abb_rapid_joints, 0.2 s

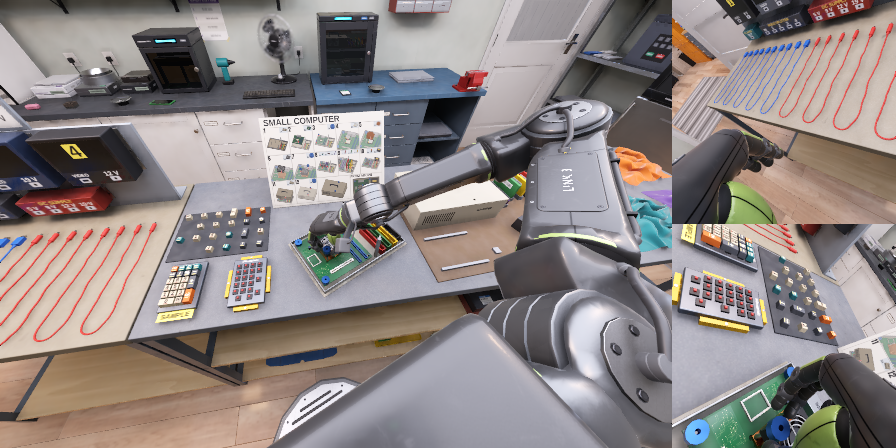R joints 109 59 -132 126 -129 35 -129, 416 -180 82, 0 -1 -100, 81 59 -1, 27, tips 15 26 124, 24 68 125, 6 68 125, -9 40 66, -21 39 59. L joints -11 66 40 129 54 -103 47, 349 470 219, 0 0 -100, -82 -57 1, 96, tips 15 12 123, 21 -106 124, 4 -106 125, -13 -107 122, -28 -104 102. Torso joints 468. Base. Head -28 48. Camera 92 -36 575, 59 -32 -74, -47 -88 0
T_ROB_R: MoveAbsJ [108.7,58.6,-131.8,125.9,-128.8,34.8,-129.2], vmax, fine, tool0;
T_ROB_R: g_MoveTo 27.1;
T_ROB_R: Set_thumb [15.2,25.7,124.3];
T_ROB_R: Set_index [24.1,67.6,125.1];
T_ROB_R: Set_middle [6.1,68.0,125.3];
T_ROB_R: Set_ring [-9.4,40.2,65.6];
T_ROB_R: Set_little [-20.9,39.4,59.3];
T_ROB_L: MoveAbsJ [-11.3,65.8,39.7,129.0,53.9,-103.5,47.5], vmax, fine, tool0;
T_ROB_L: g_MoveTo 96.0;
T_ROB_L: Set_thumb [15.1,12.0,123.1];
T_ROB_L: Set_index [21.1,-105.7,124.2];
T_ROB_L: Set_middle [4.0,-106.2,125.3];
T_ROB_L: Set_ring [-12.5,-106.9,121.5];
T_ROB_L: Set_little [-28.1,-104.4,102.2];
Set_torso [467.9];
Set_base [0.0,0.0,0.0];
Set_head [-28.1,47.9];

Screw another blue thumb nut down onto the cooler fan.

T_ROB_R: MoveAbsJ [108.3,59.0,-131.0,125.9,-128.3,35.3,-129.6], vmax, fine, tool0;
T_ROB_R: g_MoveTo 24.9;
T_ROB_R: Set_thumb [15.2,28.3,124.3];
T_ROB_R: Set_index [24.1,65.6,125.1];
T_ROB_R: Set_middle [6.1,65.4,125.3];
T_ROB_R: Set_ring [-9.5,40.4,65.6];
T_ROB_R: Set_little [-21.6,39.5,59.3];
T_ROB_L: MoveAbsJ [-11.2,65.9,39.9,129.1,54.1,-103.7,47.5], vmax, fine, tool0;
Set_torso [466.6];
Set_base [0.0,-0.1,0.0];
